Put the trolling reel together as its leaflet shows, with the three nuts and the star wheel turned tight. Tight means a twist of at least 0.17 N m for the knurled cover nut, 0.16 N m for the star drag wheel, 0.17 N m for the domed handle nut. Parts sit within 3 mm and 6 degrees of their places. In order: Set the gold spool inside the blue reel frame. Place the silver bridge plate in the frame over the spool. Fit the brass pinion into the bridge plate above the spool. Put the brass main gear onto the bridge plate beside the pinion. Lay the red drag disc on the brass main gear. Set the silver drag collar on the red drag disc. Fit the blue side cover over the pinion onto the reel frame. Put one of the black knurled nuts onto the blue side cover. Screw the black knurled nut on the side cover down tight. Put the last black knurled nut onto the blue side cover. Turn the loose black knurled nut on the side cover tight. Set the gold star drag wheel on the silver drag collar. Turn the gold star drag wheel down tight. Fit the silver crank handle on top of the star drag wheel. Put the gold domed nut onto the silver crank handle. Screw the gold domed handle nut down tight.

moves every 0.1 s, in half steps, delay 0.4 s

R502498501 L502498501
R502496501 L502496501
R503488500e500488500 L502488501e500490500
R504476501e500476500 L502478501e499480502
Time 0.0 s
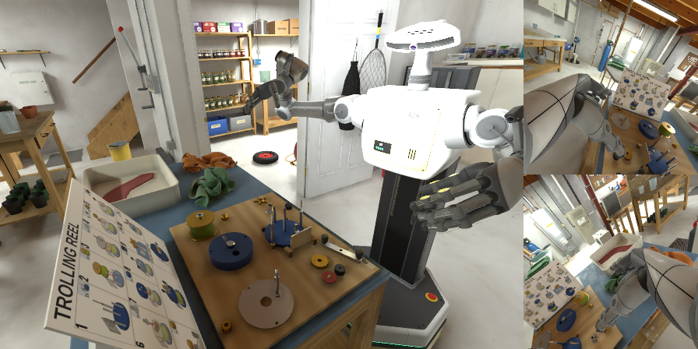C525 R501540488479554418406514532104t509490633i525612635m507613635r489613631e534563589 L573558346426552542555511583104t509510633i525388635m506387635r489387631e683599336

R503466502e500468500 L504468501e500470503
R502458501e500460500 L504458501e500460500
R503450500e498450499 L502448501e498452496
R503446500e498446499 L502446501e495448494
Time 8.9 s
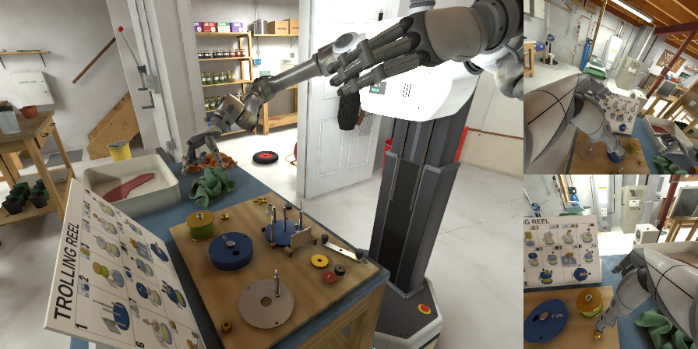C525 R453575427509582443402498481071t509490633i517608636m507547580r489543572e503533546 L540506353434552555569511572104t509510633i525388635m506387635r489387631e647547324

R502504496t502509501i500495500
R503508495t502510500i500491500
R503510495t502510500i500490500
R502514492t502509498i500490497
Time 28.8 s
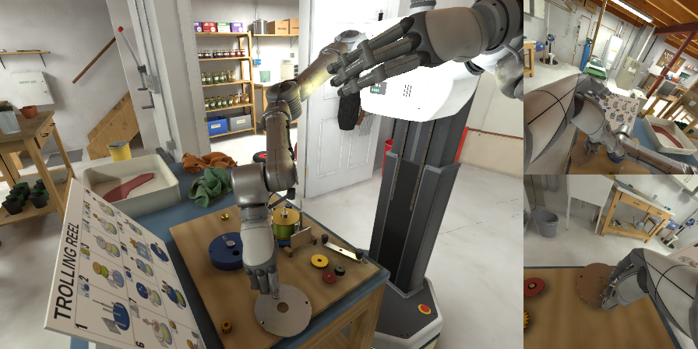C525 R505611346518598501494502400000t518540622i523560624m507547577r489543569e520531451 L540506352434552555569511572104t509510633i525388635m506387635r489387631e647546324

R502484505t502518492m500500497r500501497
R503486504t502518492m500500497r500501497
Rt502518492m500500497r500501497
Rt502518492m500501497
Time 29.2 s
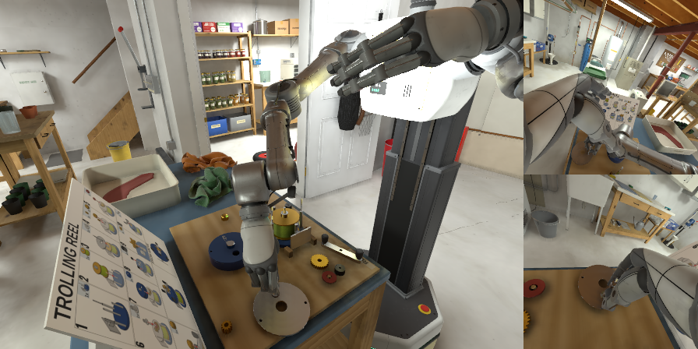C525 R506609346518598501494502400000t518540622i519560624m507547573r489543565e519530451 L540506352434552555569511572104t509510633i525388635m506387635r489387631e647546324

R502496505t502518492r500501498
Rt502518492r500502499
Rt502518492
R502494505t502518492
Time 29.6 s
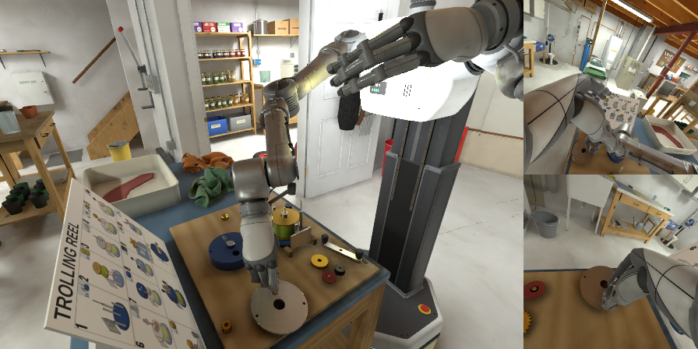C525 R506607346518598501494502400000t518540622i519560624m507547570r489545562e518529452 L540506352434552555569511572104t509510633i525388635m506387635r489387631e647546324

R503486512497498501500t502518492
R504478524t502518492
R501466538498496499500t502518492e459478538
R501456547499496497500t502518492
R502452550499496497500t502518492
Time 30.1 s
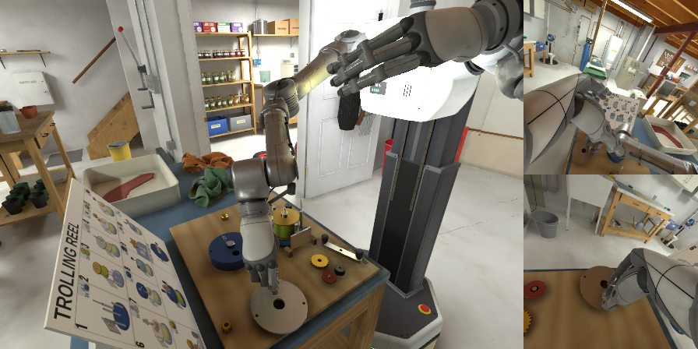C525 R506607346518598501494502400000t518540622i519560624m507548568r489547560e517529454 L540506352434552555569511572104t509510633i525388635m506387635r489387631e647546324

R505452549499494497500t502518492
R505448549499492497500t502518492
R505444549499492497500t502518492
R507444550500492496500t502518492
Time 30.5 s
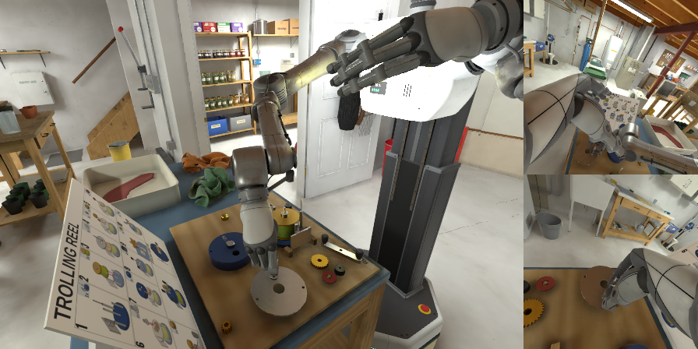C525 R506601353518598500497501400000t518540622i519560624m507548568r489547560e509525462 L540506353434552555569511572104t509510633i525388635m506387635r489387631e647546324

R506446552500490496500t502518492e474466545
R506450556499490497500t502518492
R508458562499492497500t502518492
R508470566498490495500t502518492
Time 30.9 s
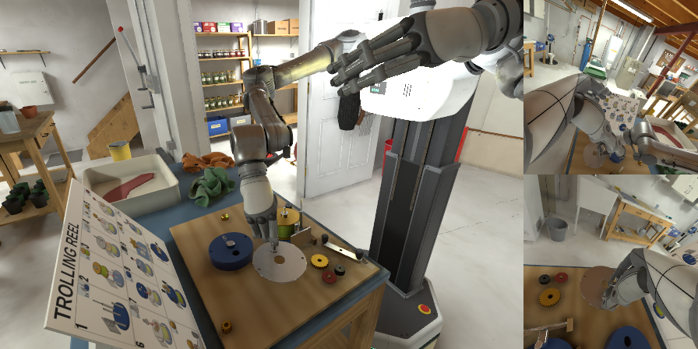C525 R507590363518598500501500400000t518540622i519560624m507548568r489547560e500519474 L540506352434552555569511572104t509510633i525388635m506387635r489387631e647547324

R505480572498490495500t502518492
R504490573500490496500t502518492
R506498574500490496500t502518492
R506500574500490496500t501518492e492496558
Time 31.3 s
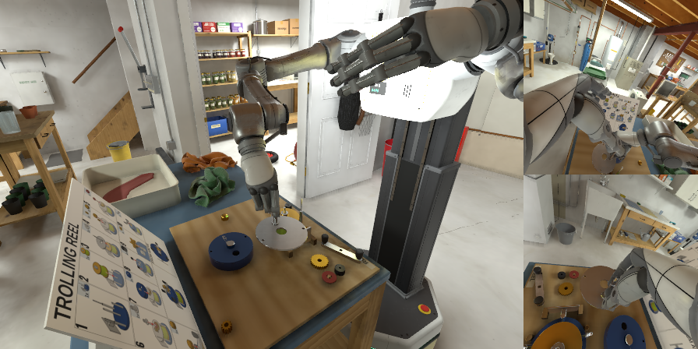C525 R508580374520598500508499400000t518540622i519560624m507548568r489547560e494512486 L540506352434552555569511572104t509510633i525388635m506387635r489387631e647547324

R507500572500490496500t501518492e494496557
R506500565500492496500t501518492e497498552
R504500555499492497500t501518492
R503504539t501518492
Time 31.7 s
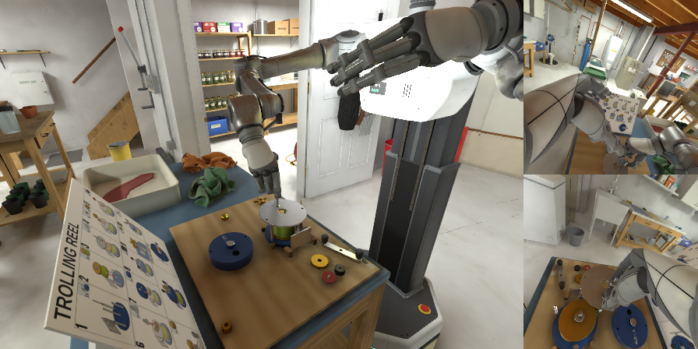C525 R509578390523597501515497401000t518540622i519560624m507548568r489547560e491511500 L540506353434552555569511572104t509510633i525388635m506387635r489387631e647547324

R502506523t501518492
R501504512t501518492
R502500505t501518492
Rt501518492
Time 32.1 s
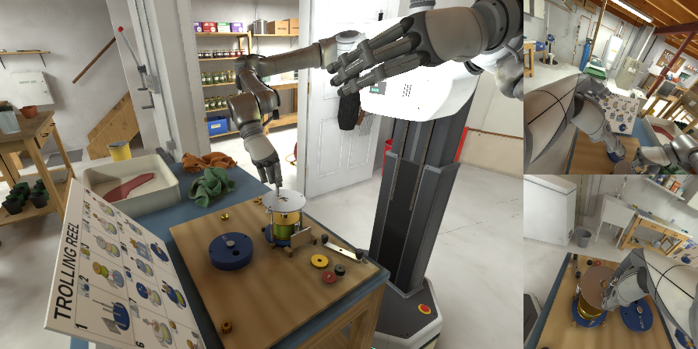C525 R511579403524597501521496402000t518540622i519560624m507548568r489547560e490510513 L540506353434552555569511572104t509510633i525388635m506387635r489387631e647547324

Rt501518492
Rt501518492
Rt501518492
Rt501518492
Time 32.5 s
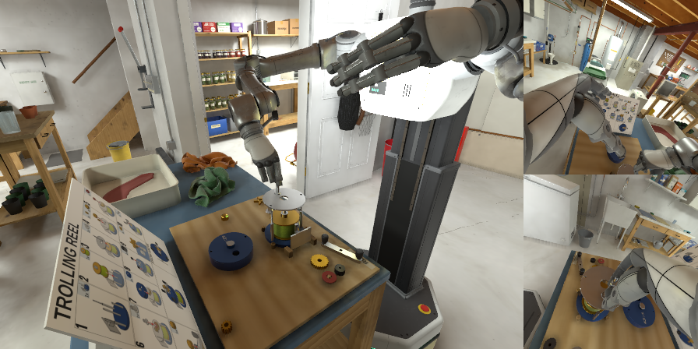C525 R511580406525597502522496402000t518540622i519560624m507548568r489547560e490511515 L540506352434552555569511572104t509510633i525388635m506387635r489387631e647547324

Rt501518492
R501498503t501518492
Rt501518492
Rt501518492
Rt501518492
Rt501518492
Rt501518492
R502502501501500498500t501518492
R502506501t501518492
R502508501501500498500t501518492
R502510501t501518492
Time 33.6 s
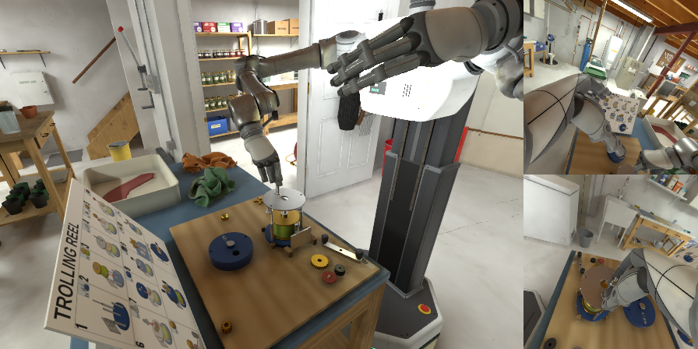C525 R511580406525597502522496402000t518540622i519560624m507548568r489547560e490511515 L540506352434552555569511572104t509510633i525388635m506387635r489387631e647547324

R502510501499500497500t501518492
R503508504t501518492
R503504504t501518492
R501500503t501518492
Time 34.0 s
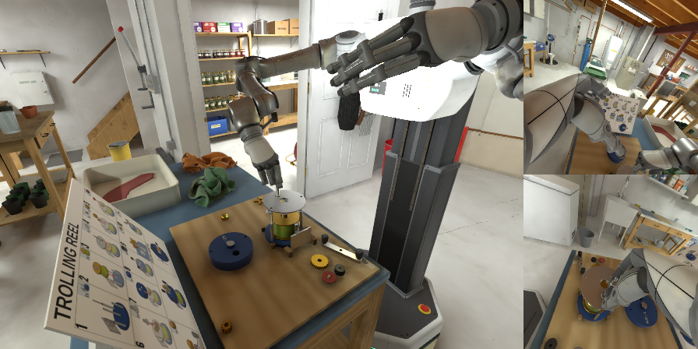C525 R511582406526597503522497402000t518540622i519560624m507548568r489547560e490512514 L540506352434552555569511572104t509510633i525388635m506387635r489387631e647547324

Rt501518492
R501498503t501518492
Rt501518492
Rt501518492
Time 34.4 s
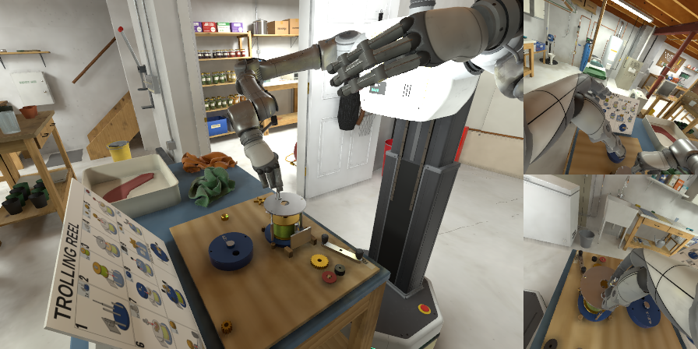C525 R511584406527596502522496402000t518540622i519560624m507548568r489547560e491514514 L540506353434552555569511572104t509510633i525388635m506387635r489387631e647547324

Rt501518492
R501502503t501518492
R501514503t501518492
R501526503t501518492
R503536504500502500500t501518492
R503532504t501518492
